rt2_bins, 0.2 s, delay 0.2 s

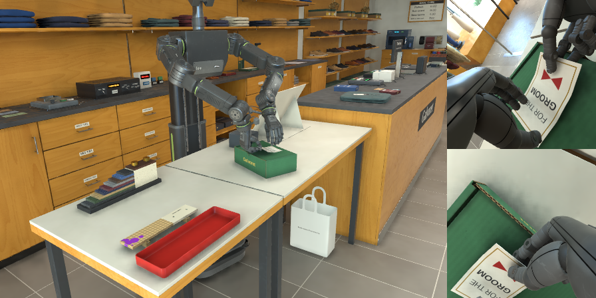R 599 -98 900, 11 84 -54, -13 -52 -84, 0, tips 13 31 104, 19 40 105, 5 40 103, -9 36 47, -18 35 43. L 593 -19 911, 1 0 -100, -92 40 -1, 38, tips 13 -14 104, 18 -64 105, 3 -65 105, -11 -65 102, -23 -67 91. Base. Camera 1656 -1131 1372, -75 59 -31, 63 78 -3

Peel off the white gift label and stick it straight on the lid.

0 128 128 128 128 128 128 255 128 128 128 128 128 128 128 128 128 128 128 128 128 128 128 128 128 120 128 128 128 136 128 128 128 128 128 128 128 128 128 128 128 128 128 128 128 128 128 128
